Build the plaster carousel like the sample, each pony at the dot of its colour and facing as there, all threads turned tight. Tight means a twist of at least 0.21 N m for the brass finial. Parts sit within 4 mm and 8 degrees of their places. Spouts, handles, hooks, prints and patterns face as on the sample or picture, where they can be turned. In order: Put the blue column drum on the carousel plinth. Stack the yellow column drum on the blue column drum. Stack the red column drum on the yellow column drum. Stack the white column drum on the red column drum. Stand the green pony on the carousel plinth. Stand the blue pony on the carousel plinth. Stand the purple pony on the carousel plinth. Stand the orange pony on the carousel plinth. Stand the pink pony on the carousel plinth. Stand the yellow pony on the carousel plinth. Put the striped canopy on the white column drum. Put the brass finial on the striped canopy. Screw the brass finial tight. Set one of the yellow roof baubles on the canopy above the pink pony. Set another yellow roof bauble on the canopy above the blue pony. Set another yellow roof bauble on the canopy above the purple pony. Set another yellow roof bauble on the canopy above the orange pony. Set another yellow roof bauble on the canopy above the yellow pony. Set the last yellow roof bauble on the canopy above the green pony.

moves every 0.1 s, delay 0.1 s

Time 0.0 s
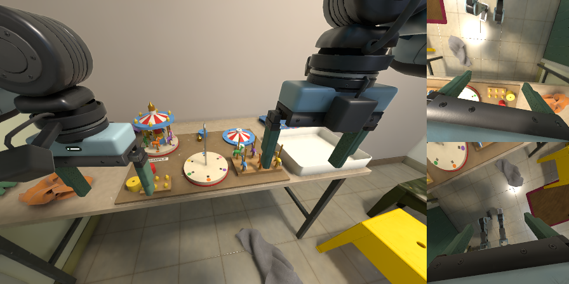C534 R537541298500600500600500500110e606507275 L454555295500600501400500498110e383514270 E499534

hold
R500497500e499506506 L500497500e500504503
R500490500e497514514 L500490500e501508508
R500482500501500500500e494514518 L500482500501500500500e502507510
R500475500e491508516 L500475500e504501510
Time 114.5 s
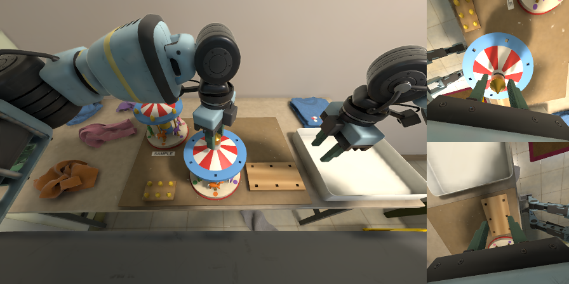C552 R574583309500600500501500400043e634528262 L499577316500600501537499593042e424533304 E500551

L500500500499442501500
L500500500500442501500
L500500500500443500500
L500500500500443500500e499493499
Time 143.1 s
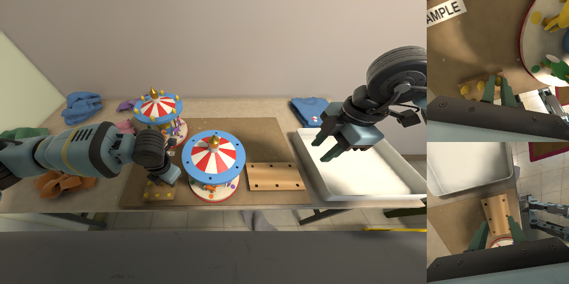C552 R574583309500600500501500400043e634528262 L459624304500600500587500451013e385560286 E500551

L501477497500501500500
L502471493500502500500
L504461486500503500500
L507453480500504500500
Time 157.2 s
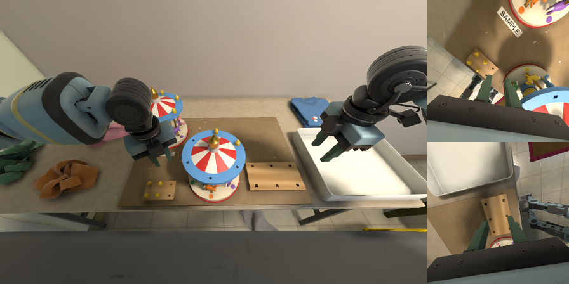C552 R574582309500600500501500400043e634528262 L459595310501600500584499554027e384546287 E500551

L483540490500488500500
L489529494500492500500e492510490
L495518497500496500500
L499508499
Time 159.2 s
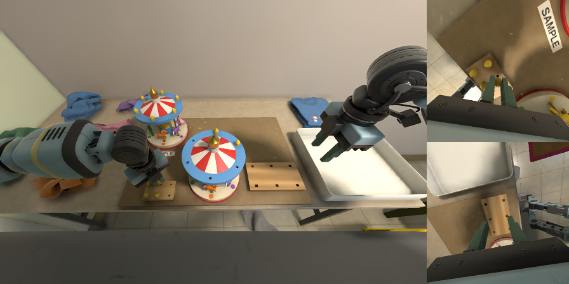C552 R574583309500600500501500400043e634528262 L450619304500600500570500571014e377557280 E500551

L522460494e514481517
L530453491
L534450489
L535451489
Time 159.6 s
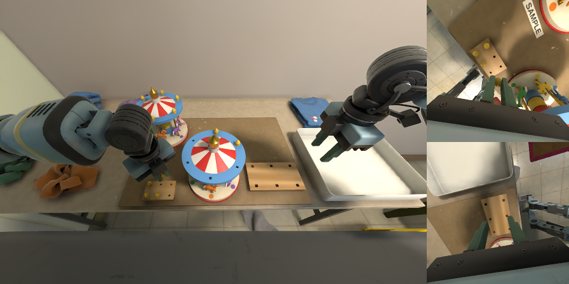C552 R574583309500600500501500400043e634528262 L460601301500600501570499571014e383549286 E500551

L538453490
L543456492499500500500e543471524
L550465496
L555475500
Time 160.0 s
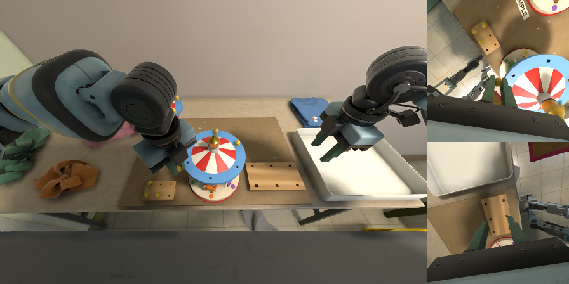C552 R574583309500600500501500400043e634528262 L478581297500600500570500571014e399539297 E500551

L559488504
L560498507
L555508509
L546514509e543504504
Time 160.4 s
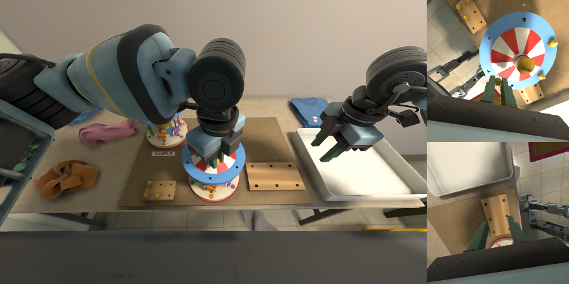C552 R574583309500600500501500400043e634528262 L503577299499600500570501571014e424534305 E500551

L530515507e527503501
L515512505e513504500
L505507503
hold
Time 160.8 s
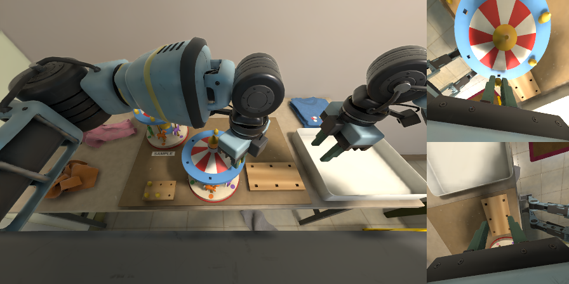C552 R574583309500600500501500400043e634528262 L514583302500600500570500571014e438535305 E500551

hold
hold
L501503501
L501506501500500499500
L501508501
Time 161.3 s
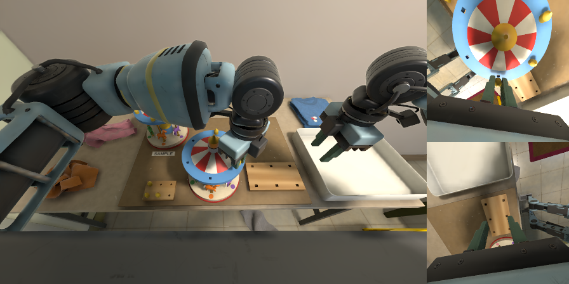C552 R574583309500600500501500400043e634528262 L514583302500600500570500571014e438536306 E500551

L500509501
L500510500
L500510499
L500507500
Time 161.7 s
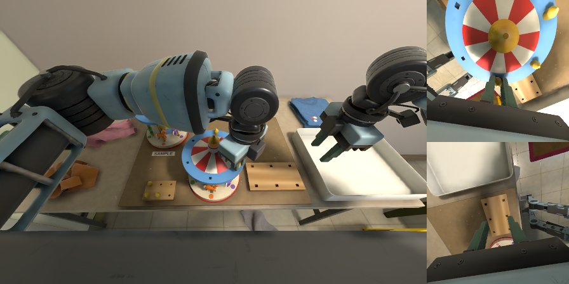C552 R574583309500600500501500400043e634528262 L514587302501600500570499571014e438538306 E500551

hold
hold
L500501500500500500512
hold
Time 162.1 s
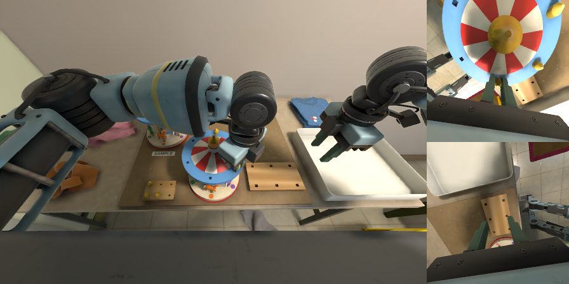C552 R574583309500600500501500400043e634528262 L514589302501600500570499571014e438539306 E500551

hold
hold
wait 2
L499498500
L499494500
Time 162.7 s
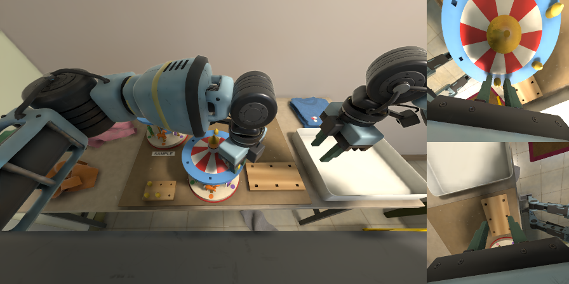C552 R574583309500600500501500400043e634528262 L515589302501600500570499571025e438539306 E500551

L499487500
L498483500
L492484497
L481489494
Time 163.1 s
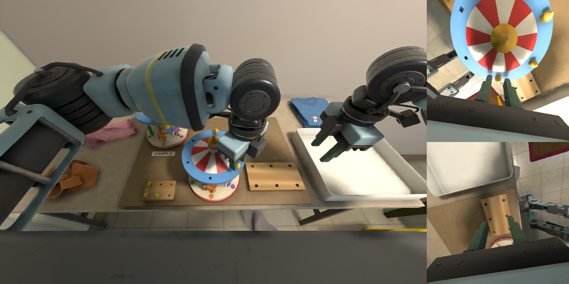C552 R574583309500600500501500400043e634528262 L514583302501600500570499571026e437537306 E500551

L466496490
L454502486e455500496
L446506484
L443508484
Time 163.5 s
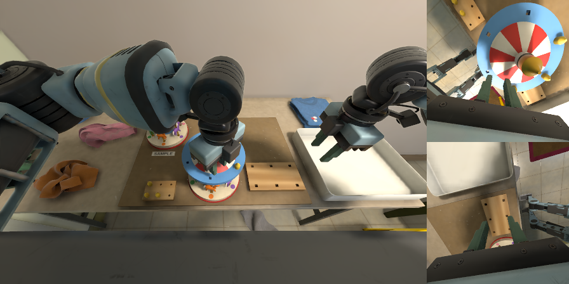C552 R574583309500600500501500400043e634528262 L501582298501600500570499571026e424536305 E500551

L443514486
L444519489
L447527493
L450533497500500501500
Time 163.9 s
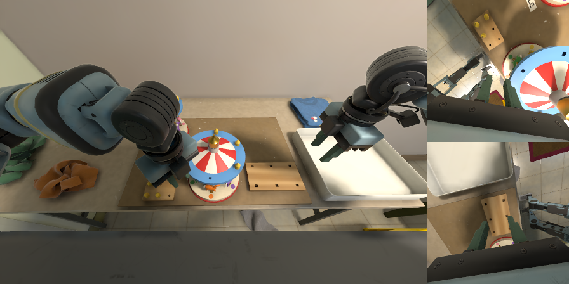C552 R574583309500600500501500400043e634528262 L474589291502600500570499571026e400541298 E500551

L455540501e457518469
L461544504500500501500
L469543507
L477538508
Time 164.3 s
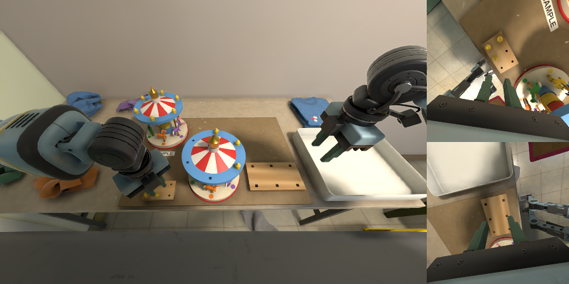C552 R574582309500600500501500400043e634528262 L455606292501600500570500571026e380549284 E500551

L485529506
L493518503
L498508501
hold
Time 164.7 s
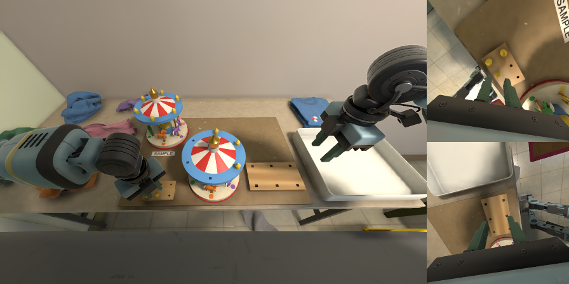C552 R574582309500600500501500400043e634528262 L450617294500600500570500571026e375555278 E500551

hold
L500500500
L500501500
L500508500
L500516500
L501520500
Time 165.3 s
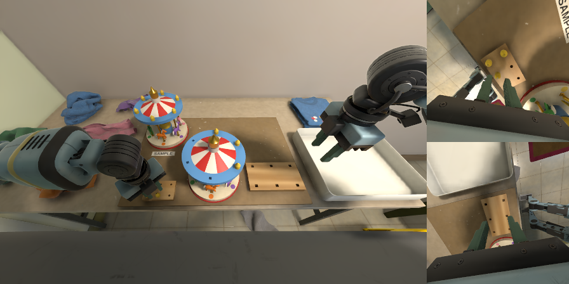C552 R574582309500600500501500400043e634528262 L449618294500600500570500571026e375556277 E500551

L501518500
L500511500
hold
hold
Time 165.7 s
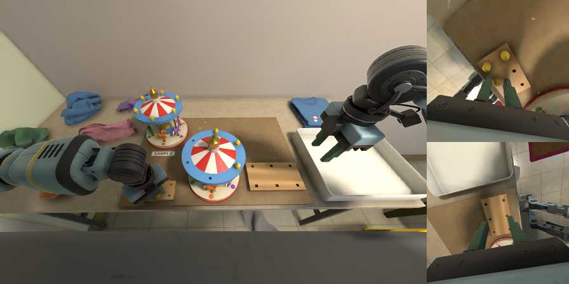C552 R574582309500600500501500400043e634528262 L450625294500600500570500571026e375559277 E500551

L500500500500500500474
hold
hold
hold
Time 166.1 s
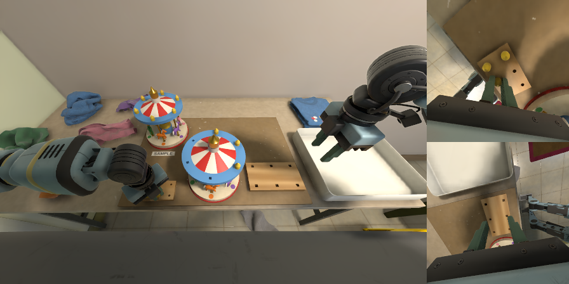C552 R574582309500600500501500400043e634528262 L450626294500600500570500571014e375559277 E500551

hold
L500496501
L500491501
L500487500
L500484500e500489502
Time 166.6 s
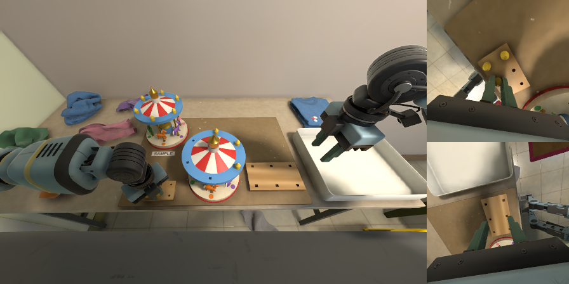C552 R574582309500600500501500400043e634528262 L450624294500600500570500571014e375559277 E500551

L504479498500502500500
L510473496500505500500
L519467493500509500500
L528461490500512500500
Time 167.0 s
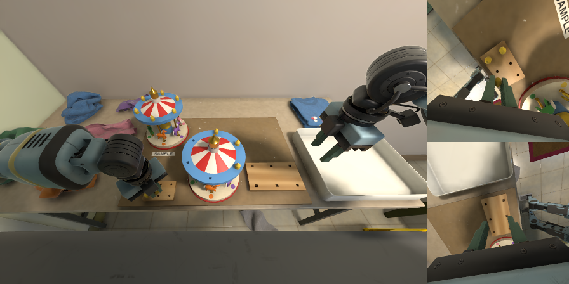C552 R574583309500600500501500400043e634528262 L452615293500600500573500569014e376554279 E500551

L534459490500515501500
L537460491499516501500
L540462494499516500500e541477529
L542465498500516499500e544476525
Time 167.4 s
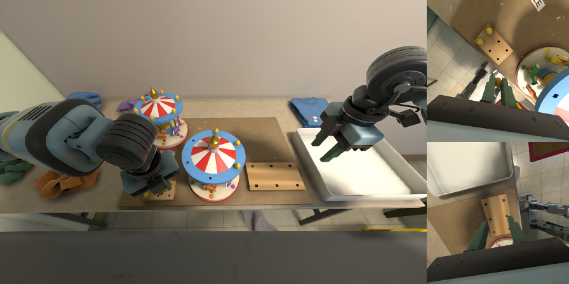C552 R574583309500600500501500400043e634528262 L463600290499600501584500555014e389547291 E500551

L545469503500516499500
L547475508500516500500
L543483511500514500500
L535490511500511499500
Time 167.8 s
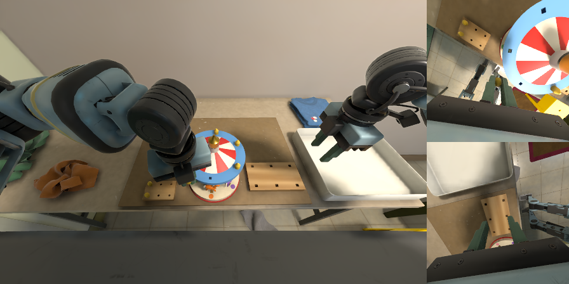C552 R574583309500600500501500400043e634528262 L485585290499600500595501530014e410538302 E500551

L522499508500507499500
L511504504
L504505502500501500500
hold
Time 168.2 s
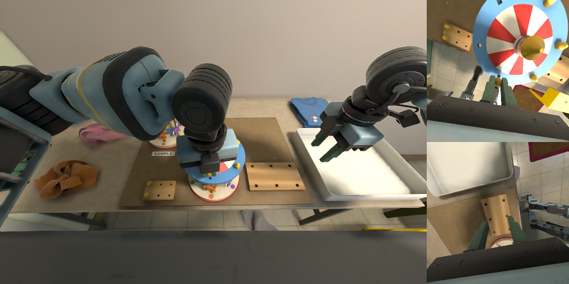C552 R574583309500600500501500400043e634528262 L495583294500600500598500519014e420538304 E500551

hold
L500500500
hold
L500502499
L500505498
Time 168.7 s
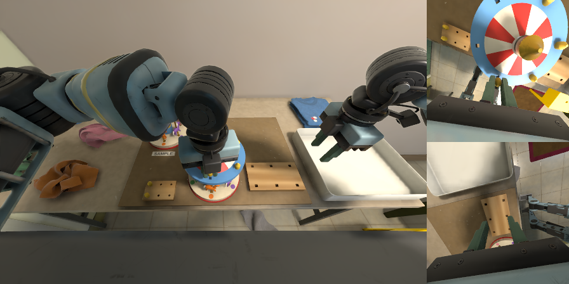C552 R574583309500600500501500400043e634528262 L496583294500600500598500519014e420538304 E500551

L500507499
L500508500
L500510500
L500510500
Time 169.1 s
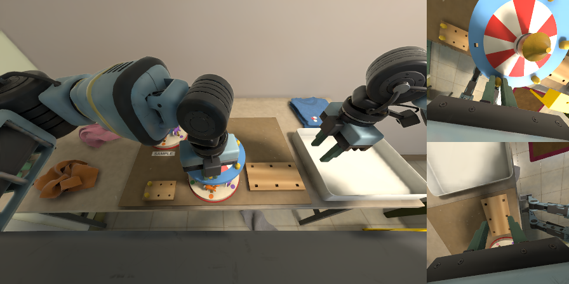C552 R574583309500600500501500400043e634528262 L496586294500600500598501519014e420539304 E500551

L500506500
hold
hold
L500500500500500500512
hold
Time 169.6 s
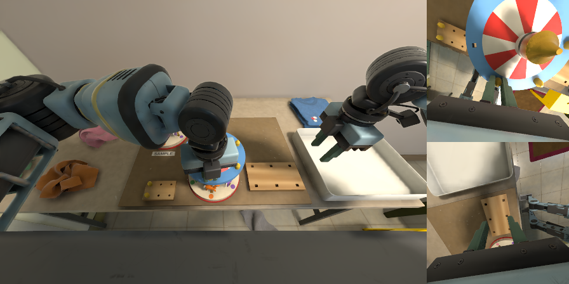C552 R574583309500600500501500400043e634528262 L496589294500600500598500519014e420541304 E500551

hold
hold
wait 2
L500497500
L500493500
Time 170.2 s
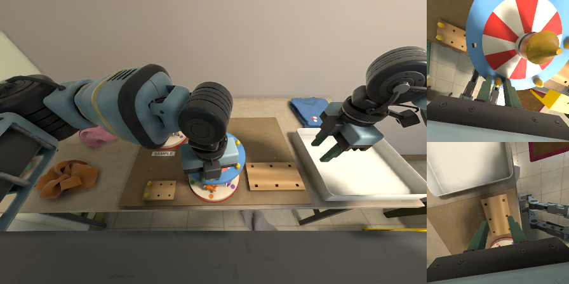C552 R574583309500600500501500400043e634528262 L496589294500600500598500519026e420541304 E500551

L500487500
L499483500
L491485499e490489498
L480491498e479491495
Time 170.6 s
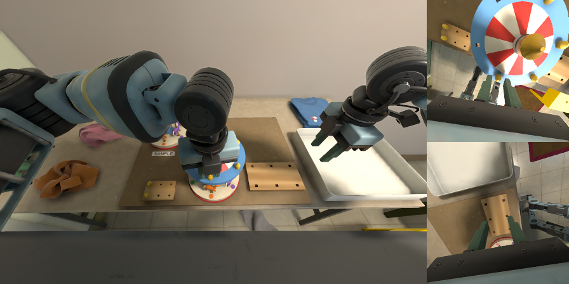C552 R574583309500600500501500400043e634528262 L495583293500600500598500519026e420538304 E500551

L465500497500499500500e464501491
L452509497500498500500e451509485
L445519500500498500500e443515478
L445525504500498500500e442516472
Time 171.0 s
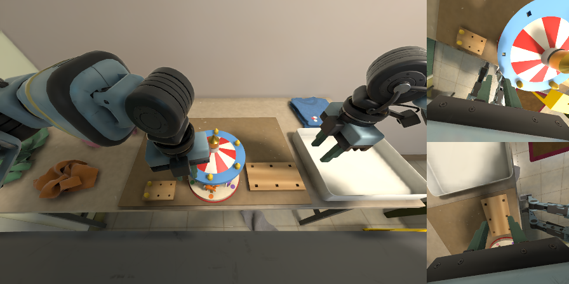C552 R574583309500600500501500400043e634528262 L482583292500600500598500520026e406538300 E500551

L448531508500498500500
L451535511500498500500
L454538515500498500500
L458541518500498501500
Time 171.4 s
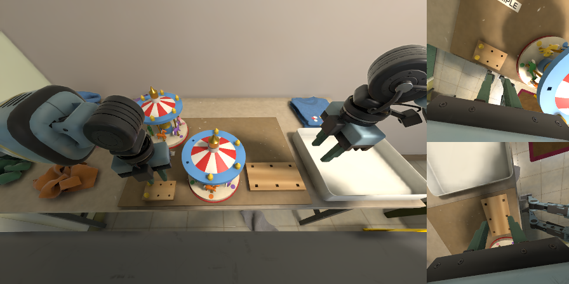C552 R574582309500600500501500400043e634528261 L456598296501600500597499523026e382546286 E500551

L464540518501498501500
L470535516501498500500
L480526511
L490517505
